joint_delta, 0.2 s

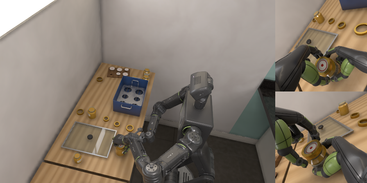R joints 40 4 -86 92 -28 -68 154, 460 178 40, 45 78 -43, 86 -50 0, 61, tips 15 8 124, 23 84 125, 6 84 125, -10 43 56, -22 41 51. L joints 99 57 -116 120 55 -45 52, 460 182 92, -1 0 -100, -89 45 1, 67, tips 15 -6 124, 24 -87 126, 6 -88 126, -10 -41 65, -22 -39 59. Torso joints 467. Base. Camera 281 967 1348, 10 -73 -68, -97 -21 9

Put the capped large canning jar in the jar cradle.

R500501500501499501501485t502531495i499484498m500485497r500500500l501499501 L455454552537390298800499t500500500i500500500m500500500r500500499l500500499 B500500500
